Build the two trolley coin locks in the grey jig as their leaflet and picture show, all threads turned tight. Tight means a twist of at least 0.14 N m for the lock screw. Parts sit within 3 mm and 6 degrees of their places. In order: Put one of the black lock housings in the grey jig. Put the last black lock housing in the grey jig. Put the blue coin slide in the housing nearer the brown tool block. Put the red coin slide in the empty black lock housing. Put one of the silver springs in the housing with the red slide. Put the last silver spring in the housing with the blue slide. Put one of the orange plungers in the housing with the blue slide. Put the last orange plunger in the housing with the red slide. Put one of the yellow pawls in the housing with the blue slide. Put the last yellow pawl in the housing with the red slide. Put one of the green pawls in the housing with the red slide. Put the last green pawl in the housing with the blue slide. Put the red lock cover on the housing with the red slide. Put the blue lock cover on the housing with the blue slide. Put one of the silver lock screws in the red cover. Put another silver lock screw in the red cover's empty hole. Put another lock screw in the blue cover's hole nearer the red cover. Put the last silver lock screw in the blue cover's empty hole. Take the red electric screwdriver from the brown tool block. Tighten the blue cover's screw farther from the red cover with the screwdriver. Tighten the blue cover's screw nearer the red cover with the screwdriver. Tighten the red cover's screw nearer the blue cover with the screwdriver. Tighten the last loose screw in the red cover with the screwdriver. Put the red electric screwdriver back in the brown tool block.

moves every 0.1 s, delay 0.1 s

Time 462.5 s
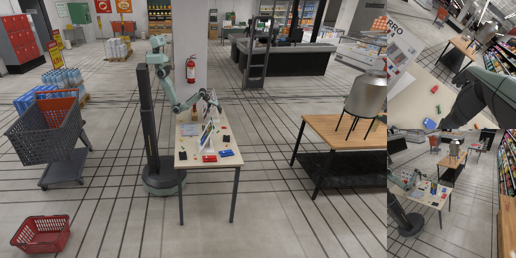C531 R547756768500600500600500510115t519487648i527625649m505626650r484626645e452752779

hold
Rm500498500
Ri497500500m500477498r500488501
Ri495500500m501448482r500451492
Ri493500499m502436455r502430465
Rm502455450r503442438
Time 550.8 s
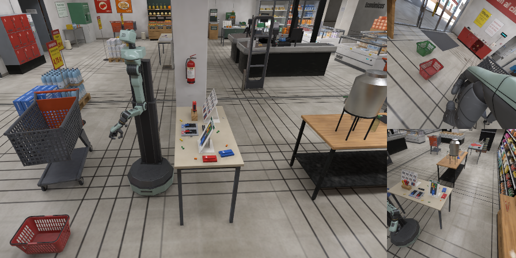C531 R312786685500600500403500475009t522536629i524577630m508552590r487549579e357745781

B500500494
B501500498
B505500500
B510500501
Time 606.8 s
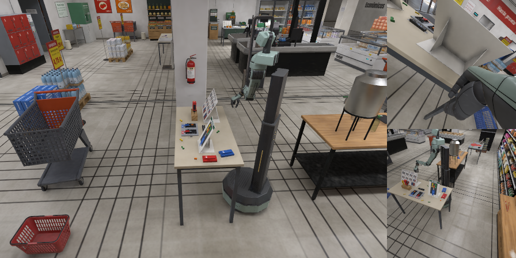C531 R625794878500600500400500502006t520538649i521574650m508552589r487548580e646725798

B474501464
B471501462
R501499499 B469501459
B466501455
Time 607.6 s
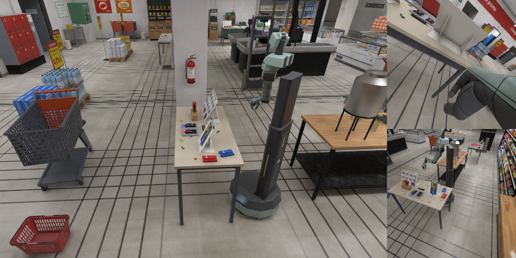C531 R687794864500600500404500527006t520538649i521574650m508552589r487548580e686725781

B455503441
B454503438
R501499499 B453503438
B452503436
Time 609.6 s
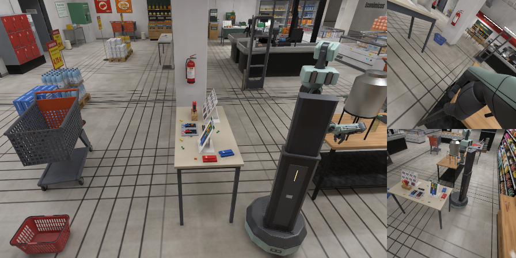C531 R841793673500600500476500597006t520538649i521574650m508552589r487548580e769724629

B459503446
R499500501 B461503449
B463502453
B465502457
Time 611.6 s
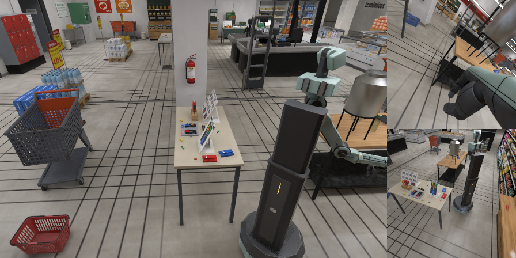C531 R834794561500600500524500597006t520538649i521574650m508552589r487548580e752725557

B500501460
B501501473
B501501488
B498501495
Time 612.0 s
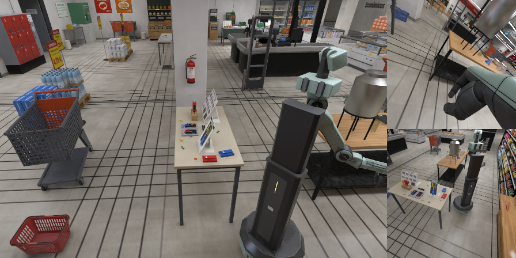C531 R833794545500600501534499594006t520538649i521574650m508552589r487548580e751725551

R500500502 B492501495
B485501494
B479501495
B474500495
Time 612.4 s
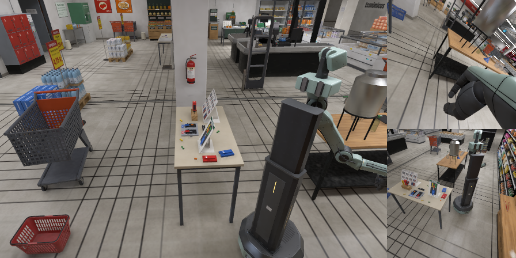C531 R830794538500600500537500593006t520538649i521574650m508552589r487548580e748725547

B468500493
B463500489
B458500486
B454500483
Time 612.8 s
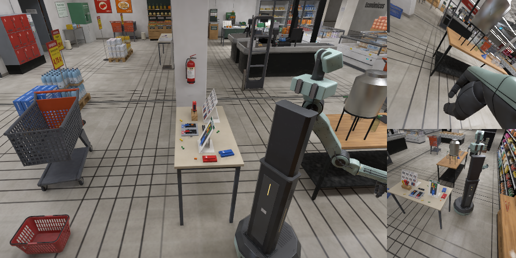C531 R815794519500600500543500590006t520538649i521574650m508552589r487548580e731725531

B450500479
R499499498 B446500476
B443500473
B441500470
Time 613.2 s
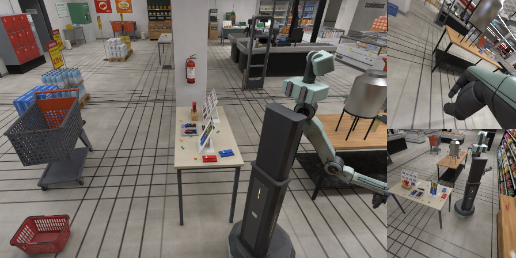C531 R792794494500600500550500587006t520538649i521574650m508552589r487548580e709725513

B439500467
B437500466
B436501464
B436501462
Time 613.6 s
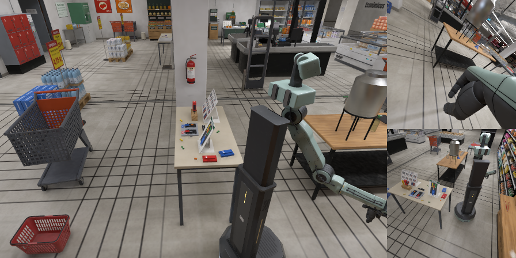C531 R762794468500600500559500581006t520538649i521574650m508552589r487548580e680725494

B437501463
B438501463
B439501463
B441501464
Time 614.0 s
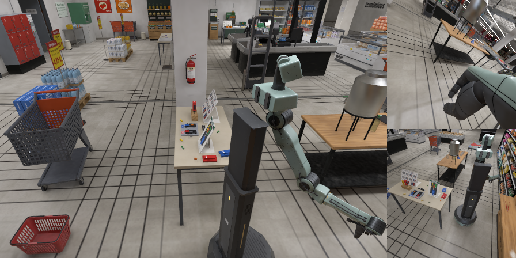C531 R727794442500600500567500574006t520538649i521574650m508552589r487548580e650725478

B444501466
B447501468
B450501470
B454501473
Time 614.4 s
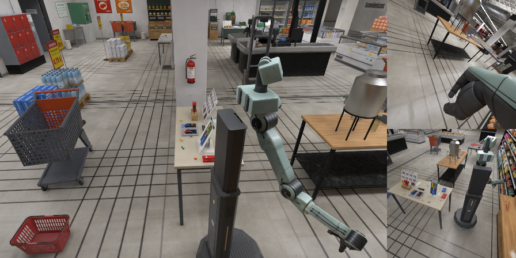C531 R699793425500600500574500568006t520538649i521574650m508552589r487548580e629725469

B459501476
B464501479
B469500483
R502501502 B475500486
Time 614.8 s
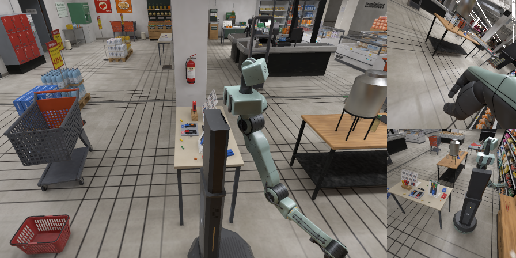C531 R671793412500600500579500561006t520538649i521574650m508552589r487548580e603725461

B481500488
B487500491
R501500500 B493500496
hold
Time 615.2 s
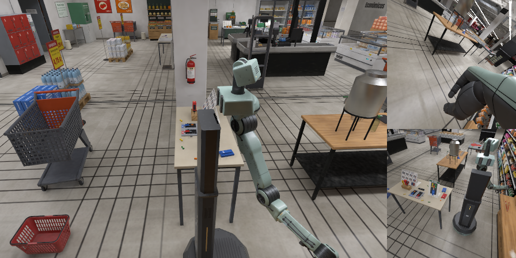C531 R660794408500600500581500559006t520538649i521574650m508552589r487548580e595725459

hold
hold
hold
hold
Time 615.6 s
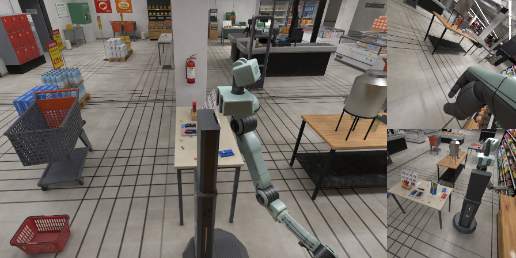C531 R660794408500600500581500559006t520538649i521574650m508552589r487548580e595725459

hold
B497500498
B493500496
B487500492
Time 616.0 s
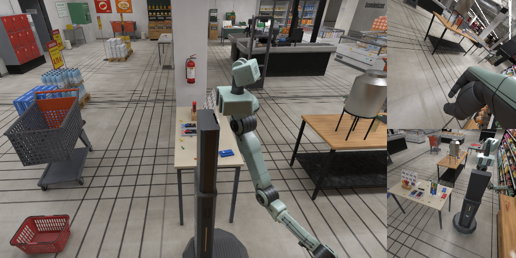C531 R659794408500600500581500559006t520538649i521574650m508552589r487548580e594725459

B481500489
B476500486
B471500482
B465501479
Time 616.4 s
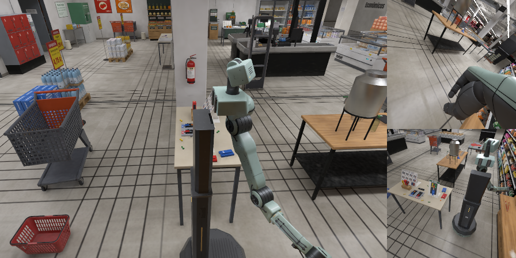C531 R649794404500600500583500556006t520538649i521574650m508552589r487548580e586725457

R499500500 B461501477
B457501476
B452501474
R499499500 B449501471
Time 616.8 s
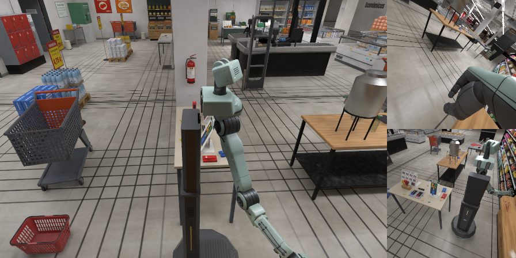C531 R620794394500600500587500550006t520538649i521574650m508552589r487548580e558725452

B446502469
B442502467
B440502467
B438502465
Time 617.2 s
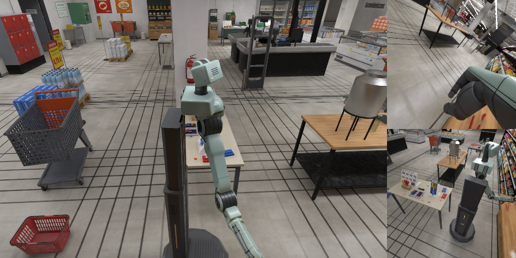C531 R589794387500600500591500542006t520538649i521574650m508552589r487548580e535725450

B437502464
B436502464
B436502464
B435502464
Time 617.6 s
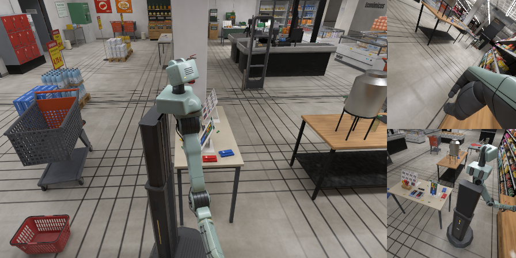C531 R547794382500600500595500532006t520538649i521574650m508552589r487548580e500725450

B435502464
B437502464
B439502465
B440502466
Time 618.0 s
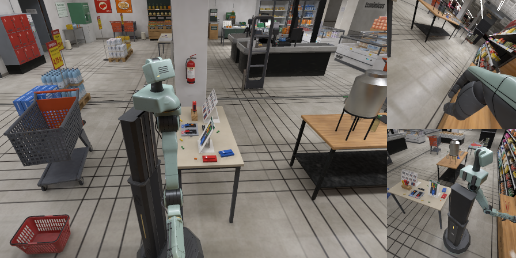C531 R498794382500600500598500520006t520538649i521574650m508552589r487548580e457725456

B443502468
B446502469
B449502472
B453502474
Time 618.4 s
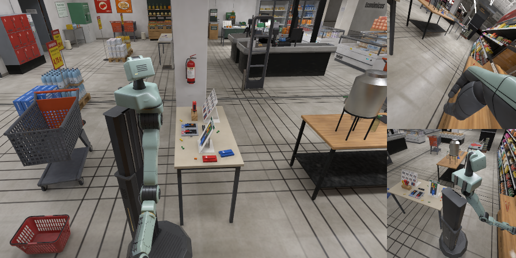C531 R461794386500600500600500509006t520538649i521574650m508552589r487548580e428725464

B458502477
B462501480
B466501483
R502500500 B471501485
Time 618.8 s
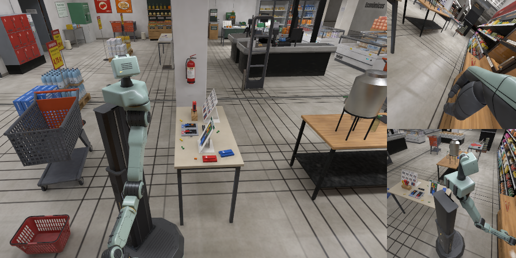C531 R436794391501600500600499503006t520538649i521574650m508552589r487548580e412725469

B476501488
B482501491
B488501493
B494501496
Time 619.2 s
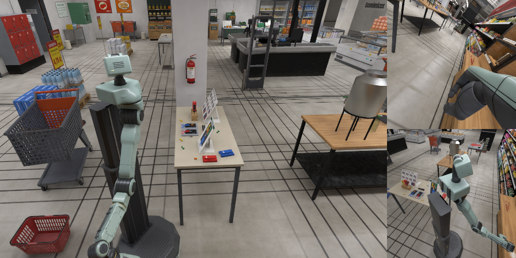C531 R421793395501600500600499499006t520538649i521574650m508552589r487548580e400725475

B498501495
B500501484
B500501469
R498500500 B500501457
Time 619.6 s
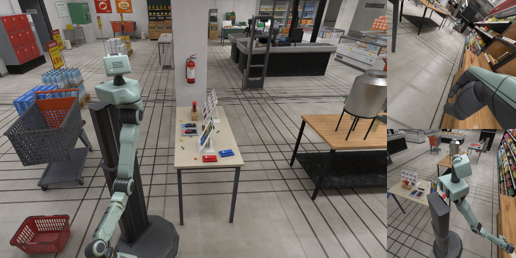C531 R415794395500600500600500496006t520538649i521574650m508552589r487548580e395725475

B500501453
B500501455
B501501463
B501501477
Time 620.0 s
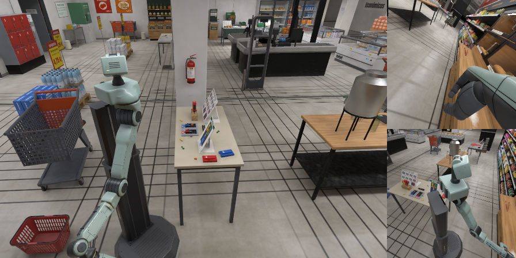C531 R395794393500600500599500483006t520538649i521574650m508552589r487548580e387725475

B499501491
B496501495
R501499501 B491501490
B485501483
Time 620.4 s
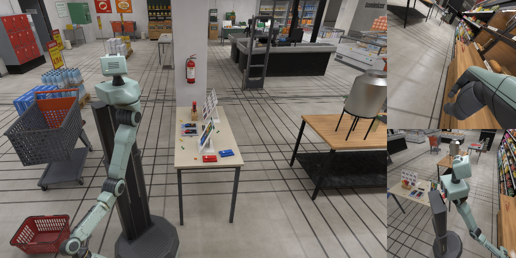C531 R388794393500600500598500479006t520538649i521574650m508552589r487548580e383725475

B479501479
R497499501 B474501474
B469501468
B464501462
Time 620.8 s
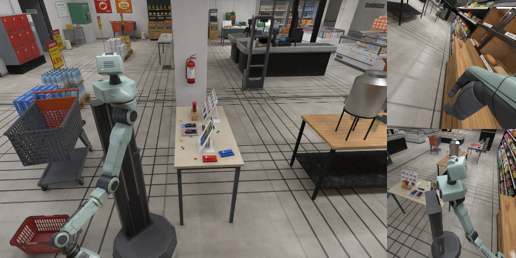C531 R368794400500600500596500470006t520538649i521574650m508552589r487548580e371725482

B460501457
R499499502 B456502452
B453502446
B451502443
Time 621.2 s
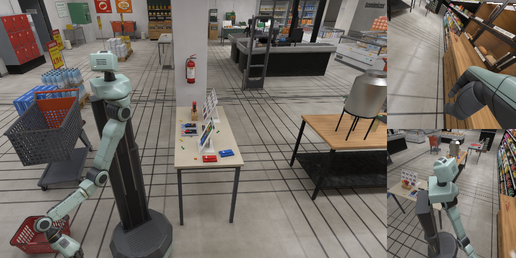C531 R330794420500600500589500455006t520538649i521574650m508552589r487548580e343725504

R500500501 B449502440
B447503437
B446503435
B446503436
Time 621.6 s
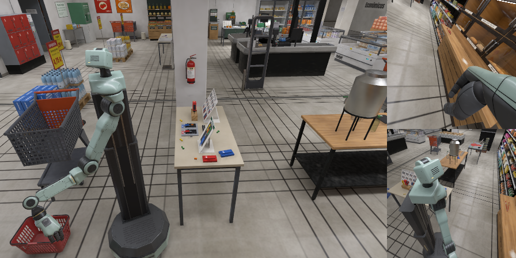C531 R296794447500600500580500440006t520538649i521574650m508552589r487548580e325725524

B446503435
B447503436
B449503438
B451503440
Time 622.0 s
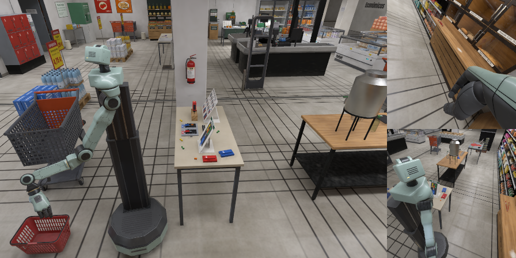C531 R258794491500600500565500424006t520538649i521574650m508552589r487548580e303725563

B454502444
B457502449
B460502451
B465502457
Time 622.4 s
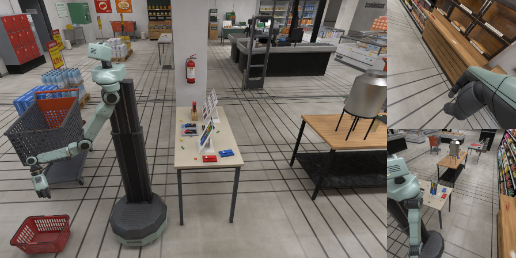C531 R236794530500600500550500414006t520538649i521574650m508552589r487548580e293725592

R501500499 B470501464
R501500498 B474501470
B479501475
B485500482
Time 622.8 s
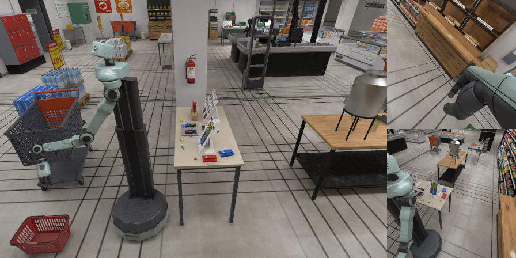C531 R227794554500600500541499409006t520538649i521574650m508552589r487548580e291725607

R501500498 B491500489
hold
B499500498
B500500502
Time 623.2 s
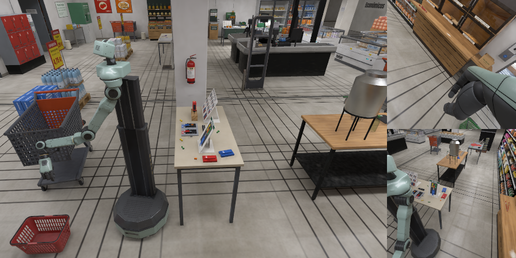C531 R225793563500600499538499408006t520538649i521574650m508552589r487548580e290725613

B500500506
B500500509
B500500513
B500500517
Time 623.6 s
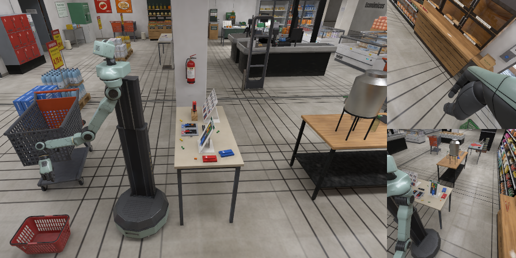C531 R227794560500600500540500408006t520538649i521574650m508552589r487548580e291725612

B500500521
R500500499 B500500524
B500500527
R501500500 B500500530
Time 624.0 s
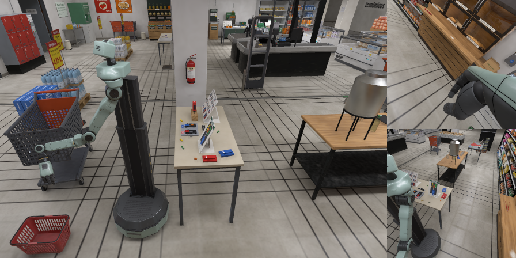C531 R232794552500600500545500411006t520538649i521574650m508552589r487548580e293725608

B500500533
B500500536
B500500539
B500500541
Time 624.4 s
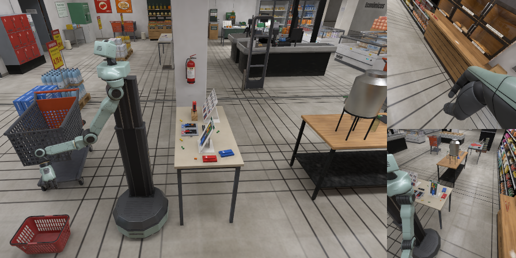C531 R243794541500600500554500416006t520538649i521574650m508552589r487548580e298725603

B500500544
B500500546
B500500549
B500500552
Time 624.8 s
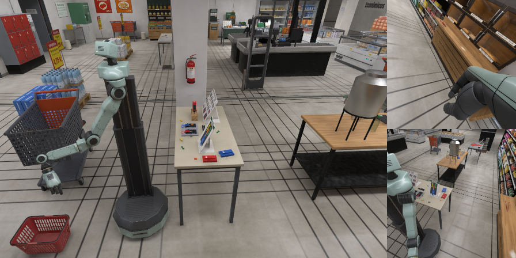C531 R259794527500600500565500424006t520538649i521574650m508552589r487548580e305725596

R501500499 B500500554
B500500555
B500500558
B499500560
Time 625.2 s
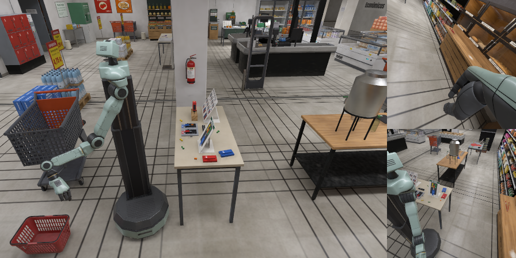C531 R281794513500600500577500436006t520538649i521574650m508552589r487548580e315725589

B499500561
B500500563
B500500565
B500500566
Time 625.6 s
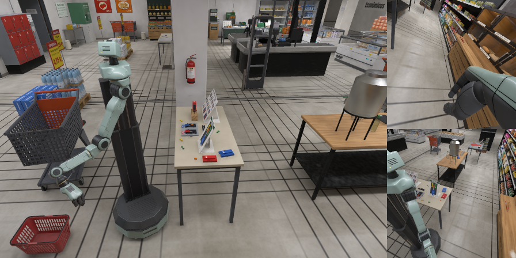C531 R308794502500600500587500451006t520538649i521574650m508552589r487548580e327725583

B500500566
B500500568
B500500569
B500500570
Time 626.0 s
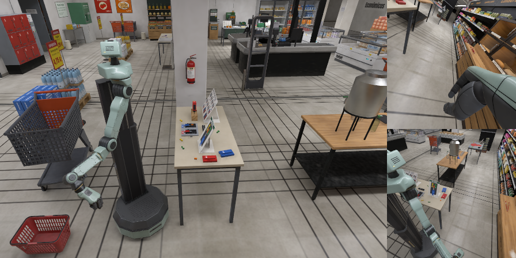C531 R340794496500600500595500470006t520538649i521574650m508552589r487548580e342725579

B499500570
B499500571
B500500571
B500500571
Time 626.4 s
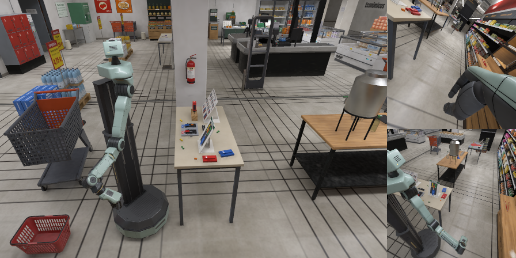C531 R378794498500600500600500495006t520538649i521574650m508552589r487548580e361725579

B500500572
B500500571
B500500571
B500500571
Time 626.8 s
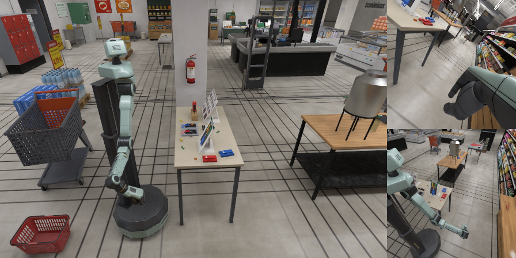C531 R411794507500600500599500517006t520538649i521574650m508552589r487548580e377725583

B500500570
B500500569
B500501568
B500501567
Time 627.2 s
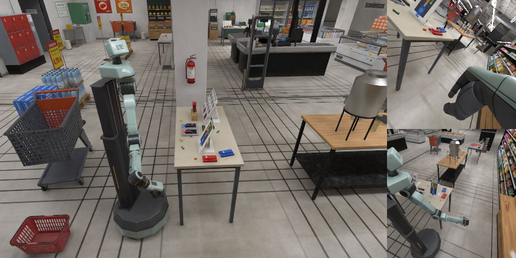C531 R440794523500600500593500537006t520538649i521574650m508552589r487548580e391725589

B499501566
B499501565
B500501564
B500501562
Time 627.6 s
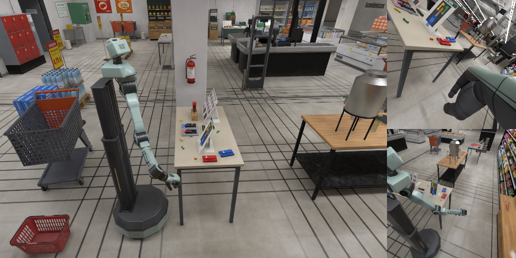C531 R461794541500600500585500553006t520538649i521574650m508552589r487548580e400725596

B500501560
B500501558
B500501556
B499501554
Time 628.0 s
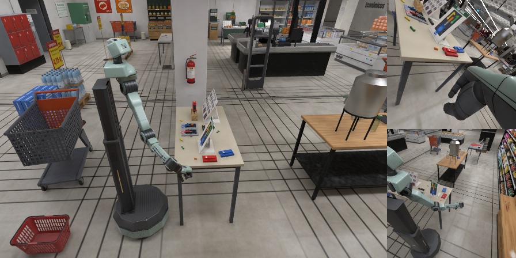C531 R480794563500600500573500568006t520538649i521574650m508552589r487548580e409725606

B499501552
B500501550
B500501547
R500500500 B499501544
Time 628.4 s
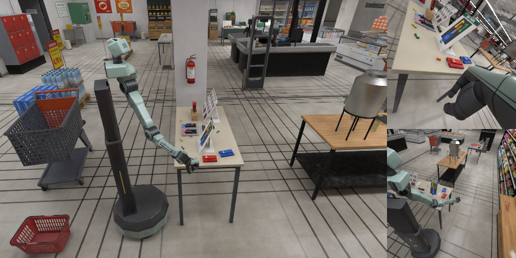C531 R494794588500600500560500580006t520538649i521574650m508552589r487548580e417725618

B499501542
B500501540
B500501537
R500500500 B500501533
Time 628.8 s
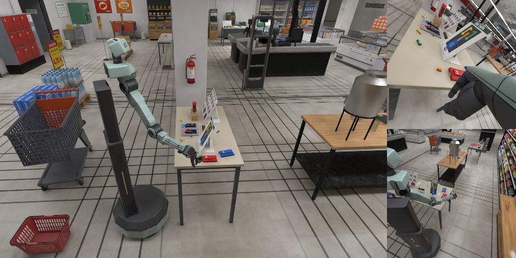C531 R501794606500600500549500587006t520538649i521574650m508552589r487548580e421725626

B499501530
B499501527
B500501525
B500501522
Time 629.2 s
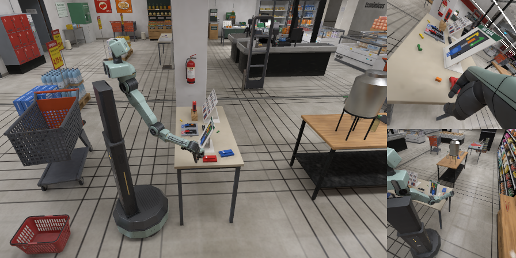C531 R504794620500600500541500591006t520538649i521574650m508552589r487548580e422725632

B499501518
R500500499 B499501515
B500501512
B500501509
